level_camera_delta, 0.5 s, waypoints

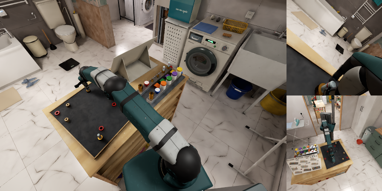R -422 716 643, 0 100 0, -69 0 72, 5, tips 15 32 125, 16 59 127, 6 44 74. Base. Head -18 52. Camera 778, 0 79 62, 100 0 0

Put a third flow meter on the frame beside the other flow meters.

R500479500500500500495t502516494i503483493m500500495 B500500500
